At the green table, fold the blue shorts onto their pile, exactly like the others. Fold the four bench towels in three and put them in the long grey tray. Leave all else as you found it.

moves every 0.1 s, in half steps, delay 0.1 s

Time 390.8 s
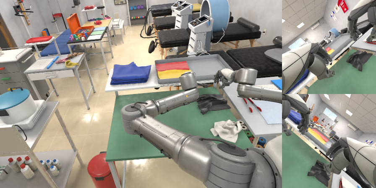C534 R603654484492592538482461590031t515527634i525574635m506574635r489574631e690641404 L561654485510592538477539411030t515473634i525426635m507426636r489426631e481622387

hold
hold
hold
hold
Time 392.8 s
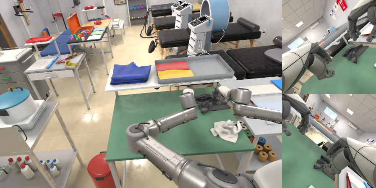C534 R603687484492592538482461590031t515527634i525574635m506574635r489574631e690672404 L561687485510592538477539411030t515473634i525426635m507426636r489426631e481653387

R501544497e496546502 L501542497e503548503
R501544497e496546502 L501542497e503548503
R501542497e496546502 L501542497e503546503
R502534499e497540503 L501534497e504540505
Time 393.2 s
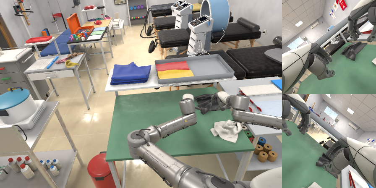C534 R603696484492592538482461590031t515527634i525574635m506574635r489574631e690682404 L561696485510592538477539411030t515473634i525426635m507426636r489426631e481663387

R501522497e497530503 L501522497e504530505
R501510497 L501510497
hold
hold
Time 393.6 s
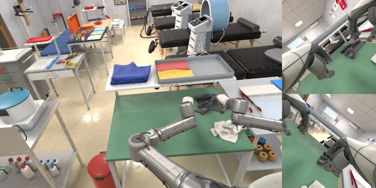C534 R603699484492592538482461590031t515527634i525574635m506574635r489574631e690685404 L561699485510592538477539411030t515473634i525426635m507426636r489426631e481667387

hold
hold
Li500499500
Lt502489500i501484501m500493502r500498500
Lt506466495i503460496m500467504r499483503
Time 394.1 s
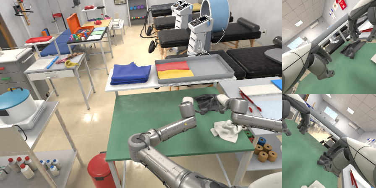C534 R603700484492592538482461590031t515527634i525574635m506574635r489574631e690686404 L561699485510592538477539411031t515470634i525421636m507424636r489425631e481667387

Lt512441480i503437481m499434493r497459500
Lt513439470i502444474m498425475r494434483
Lt510457471m498454479r493441473
Lt505481484i500488490m499477482
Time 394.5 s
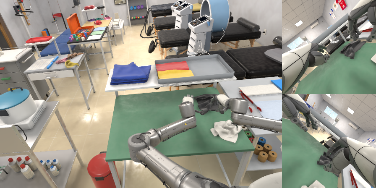C534 R603700484492592538482461590031t515527634i525574635m506574635r489574631e690686404 L561699485510592538477539411038t529403608i528353612m505344619r483357618e481667387

Lt501495495i500495495m500492492
Lt499502501i496510509m499506504r500500499
Lt497515502i490544527m499554523r501526517
Lt495533495i490580527m500601502r505581516
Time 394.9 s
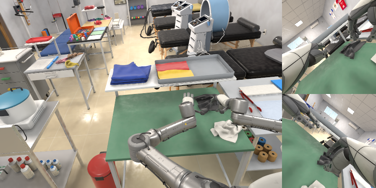C534 R603700484492592538482461590031t515527634i525574635m506574635r489574631e690686404 L561699485510592538477539411024t529401604i523365623m504357627r481354615e481667387

Lt493549486i496580512m502594463r507602475
Lt495538482i501553499m503553451r506572445
Lt499517485i502527496r503525452
Lt499506496m500503492
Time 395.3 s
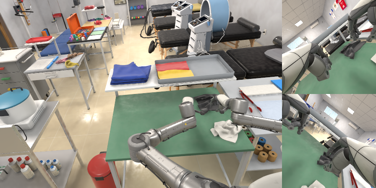C534 R603700484492592538482461590031t515527634i525574635m506574635r489574631e690686404 L561699485510592538477539411000t523449588i518444636m506452587r489456576e481667387

Lt500503498i500504499m500501493r500500495
R505500496t500497500i500503500m500502500r500503500 L504500498
R518502486497500499500t499494500i500506500m500506500r500506500 L516506502498502501500
R534504474496502500500t499491500i500509500m500509500r500509500 L531514506496504502500
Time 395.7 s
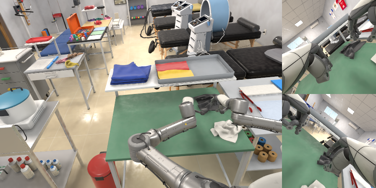C534 R604700483492592538481461590036t514525634i525577635m506577635r489577631e691686404 L562700485510592537476539411000t523452587i519448635m506453581r489456572e482667388

R555510460493504499500t498490500i500510500m500510500r500510500 L550524513495506502500
R566516451488504499500t498489500i500511500m500511500r500511500 L562532516493506503500
R568518446488504497500t498490500i500510500m500510500r500510500 L568536516492508501500
R566522442488504497500e559500469 L570536515492508501500e563512533
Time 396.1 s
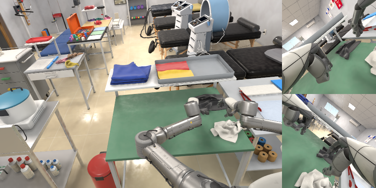C534 R617703474494595532484468593063t512512634i525591635m506591635r489591631e702687398 L574707489510594532472533410000t523452586i519448635m506453581r489456572e492670394

R562524442488506497500r500503500 L572538514495508502500e566512534
R559528441486506498500 L575538515496506502500e572514534
R557534435486508498500 L580540517496506502500
R557540431486508498500 L584544517496506502500
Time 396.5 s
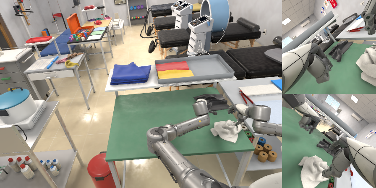C534 R630710461496597524488476596069t512508634i525593635m506593635r489594631e714689390 L590716492510596527466529410000t523452586i519448635m506453581r489456572e506672401

R555544432486508498500 L586544516496506502500
R549544434486508498500 L583542515496506502500
R541542440486508498500 L571542512496506502500
R532538449486506498500e526504471 L558540507496506502500
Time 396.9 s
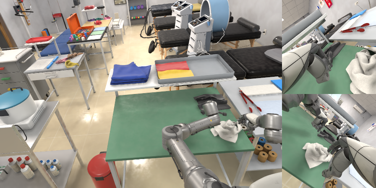C534 R640719447498599515493485599069t512508634i525593635m506593635r489594631e723692379 L608726496510597522462524411000t523452586i519448635m506453581r489456572e524677405

R521534460488506499500e519502478 L544536505498506501500
R516528467493506499500 L531534501498506501500
R511524471495504498500 L522532499498506501500
R508522474496504500500 L517528499498506501500e533506501
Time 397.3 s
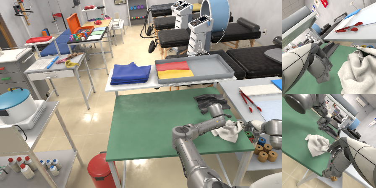C534 R645726439500600509497491600069t512508634i525593635m506593635r489594631e726693374 L616734497509598520457522412000t523452586i519448635m506453581r489456572e534679405

R503516483 L512522497e528504503
R502510490497502499500 L505514498500502500500
hold
L497500497
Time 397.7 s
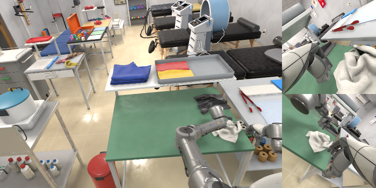C534 R646729437500600507499493600069t512508634i525593635m506593635r489594631e727694373 L618738497509598519455521413000t523452586i519448635m506453581r489456572e537680405

L497498497
hold
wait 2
R497498497 L497498497
R495498498
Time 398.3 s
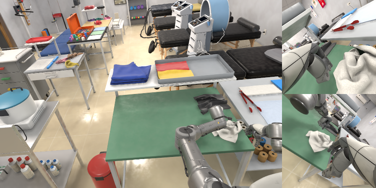C534 R646729437500600507499493600069t512508634i525593635m506593635r489594631e727694373 L618738497510598519455521413000t523452586i519448635m506453581r489456572e537680405

hold
hold
hold
L497506497498502501500
L497514497495502502500
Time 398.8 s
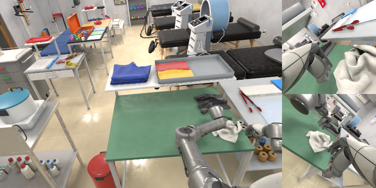C534 R645729437500600507498493600069t512508634i525593635m506593635r489594631e727694373 L617738497509598518455520413000t523452586i519448635m506453581r489456572e537680405

L497522497493504503500
L496526495492504506500
L494528496492506506500
L497524497491506504500
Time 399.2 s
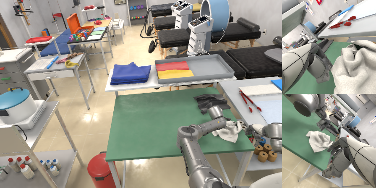C534 R645729437500600507499493600069t512508634i525593635m506593635r489594631e727694373 L617744496506599512451514414000t523452586i519448635m506453581r489456572e540679405

L498520496
L498516496
L498516496499500503500
L498516496
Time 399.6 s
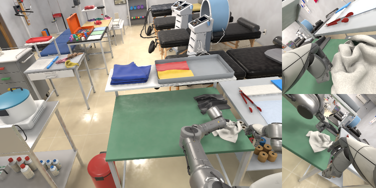C534 R645729437500600507498493600069t512508634i525593635m506593635r489594631e727694373 L617749496505599509450510414000t523452586i519448635m506453581r489456572e544680405

L497514497500500500500
L497512497
L498508496
L498508495
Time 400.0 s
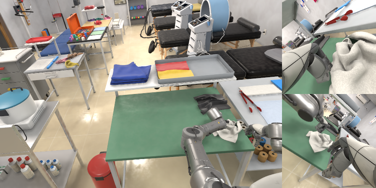C534 R645728437500600507498493600069t512508634i525593635m506593635r489594631e727694373 L617751496505599509450510414000t523452586i519449634m506453581r489456572e545681405

hold
Li500499500
hold
hold
L488508499i500501500
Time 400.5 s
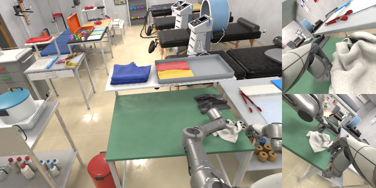C534 R645729437500600507498493600069t512508634i525593635m506593635r489594631e727694373 L617751496505599509450511414000t523452586i519448634m506453581r489456572e545682405

L478508501i500502500
L466506502i500499500
L457506502
L452506501i499496501e472496501
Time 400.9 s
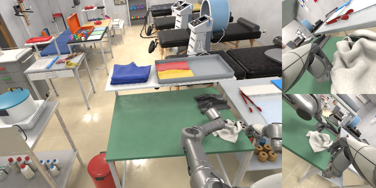C534 R645729437500600507498493600069t512508634i525593635m506593635r489594631e727694373 L613751497505599509450511414000t523452586i519451633m506453581r489456572e541681405

L453504499i499495502e470494500
L453504497
L454506494500498500500
L455506492500496500500
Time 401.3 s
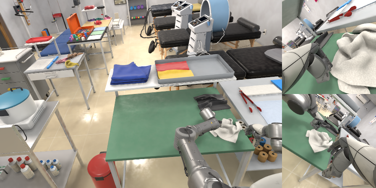C534 R645729437500600507498493600069t512508634i525593635m506593635r489594631e727694373 L604751498506599509450511414000t523452586i519448634m506453581r489456572e533681405

L454506490502492499500i500501499
L454506485502490499500i500502499
L455506483502492499500
L456506480502492499500i500502499
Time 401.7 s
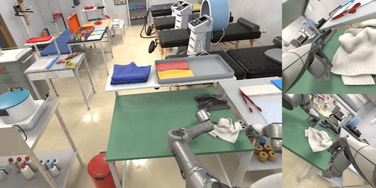C534 R645729437500600507498493600069t512508634i525593635m506593635r489594631e727694373 L595751496506599511455512412000t523452586i519449634m506453581r489456572e523683402

L457506478502492499500i501503499
L459506477500492500500i501504499
L463504477500492500500i501504498e466508487
L465504476502490499500i500504498e464508483
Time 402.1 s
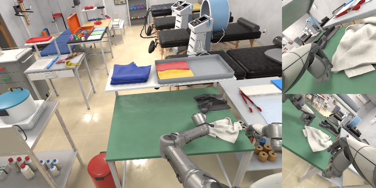C534 R645729437500600507498493600069t512508634i525593635m506593635r489594631e727694373 L587751492506599513460514409000t523452586i520453632m506453581r489456572e514686399

L466504473502492499500i500503499e466512482
L466504469502492499500
L468504468500492500500i500502499
L471504465500492500500i500501499
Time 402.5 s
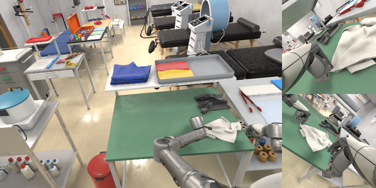C534 R645729437500600507498493600069t512508634i525593635m506593635r489594631e727694373 L581751487505599515466516407000t523452587i520456631m506453581r489456572e505688395

L474504461502492499500
L473502459502492499500i500499500
L475502459502492499500
L480502465500494500500
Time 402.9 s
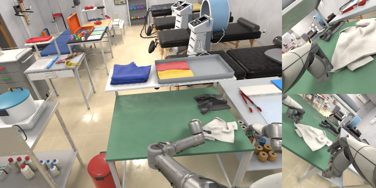C534 R645729437500600507498493600069t512508634i525593635m506593635r489594631e727694373 L575751479505599516471517406000t523452587i520457630m506453581r489456572e498692389

L488504473500496500500
L493502485i500501500
L497502493i500502500
Li500502499
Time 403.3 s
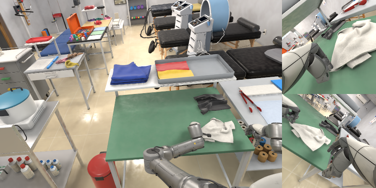C534 R645729437500600507498493600069t512508634i525593635m506593635r489594631e727694373 L573751475505598517474518405000t523452587i520456631m506453581r489456572e496693387

hold
R497498499
R486502508498500501500
R475506522496502500500
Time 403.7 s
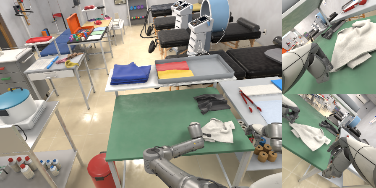C534 R644729438500600506499494600069t512508634i525593635m506593635r489594631e726695374 L573751475505598517474517405000t523452587i520458630m506453581r489456572e496693387

R461512535493502499500
R452516544493502499500
R451520542494502501500
R455522536492504501500
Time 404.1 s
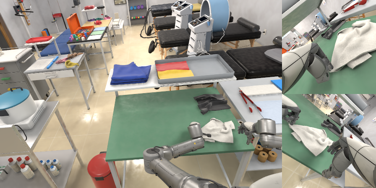C534 R635733446500600500500500600069t512508634i525593635m506593635r489594631e715698383 L573751475505598517474517405000t523452587i521458630m506453581r489456572e496693387

R461522531492504501500
R468522525494504501500
R472524521496502500500
R475528518494502501500
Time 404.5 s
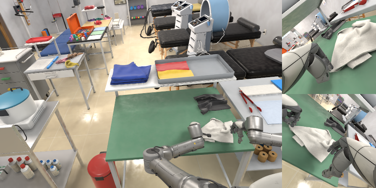C534 R628738452500600494503506600069t512508634i525593635m506593635r489594631e706700388 L573751475505598517474517405000t523452587i520458630m506453581r489456572e496693387

R478530514494504501500e472506515
R481530511496504500500
R487524506497502499500
R492516501498502501500 Li500501500
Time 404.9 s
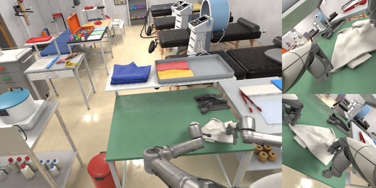C534 R624744455500600490505510599069t512508634i525593635m506593635r489594631e701701391 L573751475505598517474517405000t523452587i520458630m506453581r489456572e496693387

R498508501
R501502497500500500500
R501498497
Li500499500
hold
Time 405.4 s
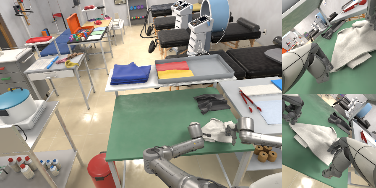C534 R624746455500599490505511599069t512508634i525593635m506593635r489594631e700702391 L573751475505598517474517405000t523452587i521459630m506453581r489456572e496693387

Li500499501
R499500498
R499504498
R499508498
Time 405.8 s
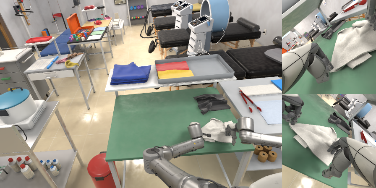C534 R624746455500599490505510599069t512508634i525593635m506593635r489594631e700702390 L573751475505598517474517405000t522452587i521458630m506453581r489456572e495693387

R500512500
R502514499 Li499499500
R501514497 Li499498501
R499512498 Li499497501
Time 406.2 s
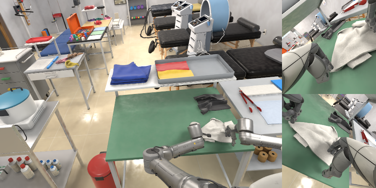C534 R624749455500599489505511599069t512508634i525593635m506593635r489594631e700704390 L573751475505599517474517405000t522453587i520458630m506453581r489456572e495693387

R497508499 Li499496502
R499506498 Li499495502
hold
Rm501501501 Li498495502
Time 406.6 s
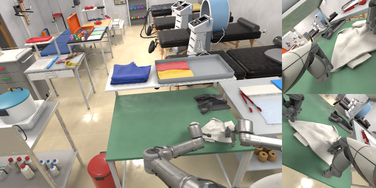C534 R624750455500600490505510599068t512508634i525593635m506593635r489594631e700704389 L573751475505598517474517405000t522452587i520457631m506453581r489456572e496693387

hold
Ri500501501m501502501
R499506494 L499504494
R501506487498496501500 L499504483500498500500e496502495
R502506479498494501500i500501500 L495504469502498499500e488506488
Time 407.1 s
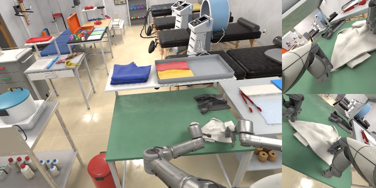C534 R624750454500600491505509599070t512508634i525595636m507594635r489594631e700704389 L573751474505598517474517405000t523452587i519453632m506453581r489456572e495693386

R503506472498492501500 L494504457503498501500i499499500e482514480
R503506468497490499500 L494504452503496501500i500501499e480518476
R503506468497490499500 L494506452502496499500i500502499e481516478
R503506472498490501500i500498500 L496506458502498499500i500503499
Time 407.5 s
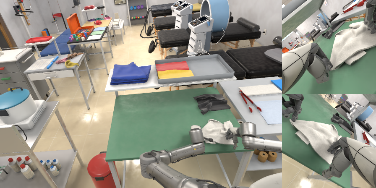C534 R624750449500600492498508600071t512508634i525595636m507595635r489594631e704705386 L572751465505598519477520405000t523452587i519451633m506453581r489456572e490695382

R504506474500490500500m499498500 L496506462502498499500i500504498
R504508474504492500500i500498499 L495504465502498499500i501505498
R505508476512494501500i500498499 L497504469502498499500i501505498
R503510477517494503500m500498501 L499504472503498501500i501504498
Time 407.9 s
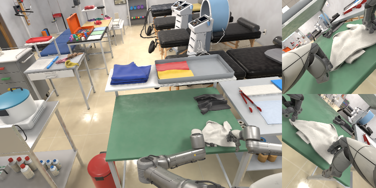C534 R625750445500600498492502600070t512508634i525594635m506594635r489594631e707706382 L571751458505598521478522405000t523452587i520455631m506453581r489456572e487698378

R503510477521494504500 L498504477504498500500i500504498
R504512479521494504500 L499504478i500503499
R503514481521494502500i500500501e518516468 L497504479504500498500
R503514481521494502500m500498500e517516469 L497504479504500498500
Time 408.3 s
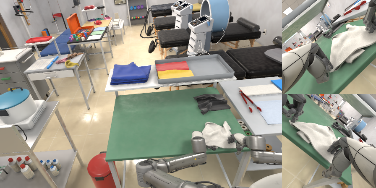C534 R625752442498599514488486598070t512508634i525593635m506595636r489594631e711710375 L571751454506597524479525405000t523452587i520457631m506453581r489456572e486701374

R503514481521494504500e514520463 L497504479504498500500
R501516482521494504500m500497500e513522461 L498504481i500501499
R502516484521494504500 L498506481504500498500
R502514484521496504500m500496500 L498506481504500498500i499500500
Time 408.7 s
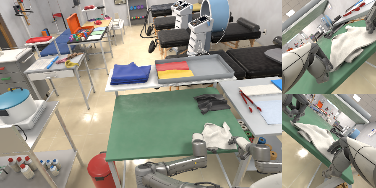C534 R625754439495595530484470594070t512508634i525594636m506595636r489594631e714715367 L571751451506596527480527406000t523452587i520457631m506453581r489456572e485703372

R503514483521496504500 L500504480504498500500
R502514484522496505500 L500506480i500501500
R502514486522496505500 L500506480502500499500i500502499
R502514486522498505500m500496499 L498506481504500498500
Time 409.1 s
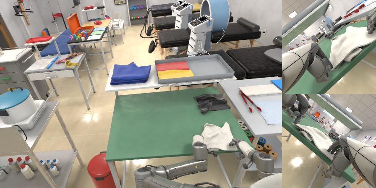C534 R625756437491589545483454587070t512508634i525594636m506595636r489594631e716720358 L571751448506595529480530407000t523452587i520454632m506453581r489456572e484705369

R501514487522498505500i500499499e502516466 L498506481e497508488
R501514487522496505500m500496499 L498506481504498500500i500501499e498506490
R501514488522496505500i500498500m500496500 L501506482504498500500
R501512488520498504500 L500506485i500502499
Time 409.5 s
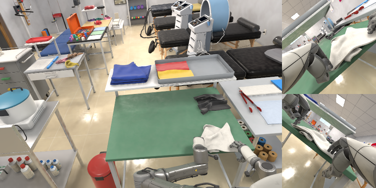C534 R625758435487579559483439578070t512508634i525594635m506594635r489594631e716723351 L571751444506594533481533408000t523452587i520453632m506453581r489456572e483706366

R500510491515498504500 L499506487502500499500
R499508494510498502500 L499506492i501504498
L499506494i501505498
Li501505498
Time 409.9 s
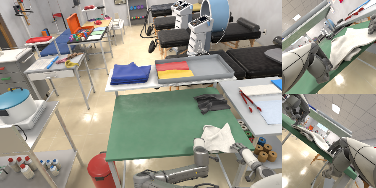C534 R625759434485574566484433572070t512508634i525594635m506594635r489594631e716724348 L571751443507594534482534408000t523452587i520454632m506453581r489456572e483707365

Li501505498
Li501505497
R500498496i500497500
R502490490 Li500504498
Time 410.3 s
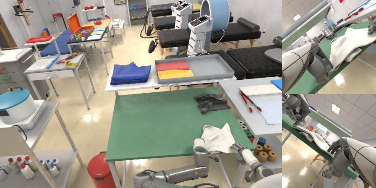C534 R625758434485574566484433572069t512508634i525594635m506594635r489594631e716724347 L571751443507594534481534408000t523452587i520457630m506453581r489456572e483707365

R502482486m501496500
R502478484i500499500
R499482487i500502500m500502500
Rm499503500
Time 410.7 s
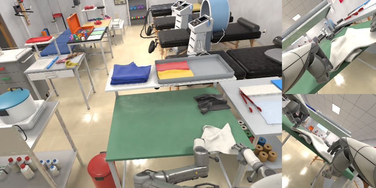C534 R626755431485574565484433573067t512508634i525592635m507590635r489594631e717724346 L571751443507594533481534408000t523452587i520458630m506453581r489456572e482707365

R499496498m499503500
Rm500502500
hold
Li500501499
R502494495497500499500 L494506501
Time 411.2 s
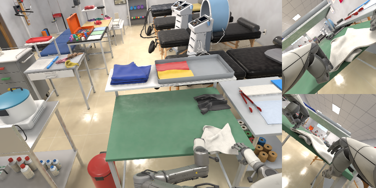C534 R626755431485574565484433573069t512508634i525593635m507594635r489594631e718724346 L571751443507594533481534408000t523452587i520458630m506453581r489456572e482707365

R508486488495500498500 L487506501i500501500
R513476479492500497500 L476504506
R516468473490500498500e527478501 L468504512498500501500
R517464475488500497500 L464506518
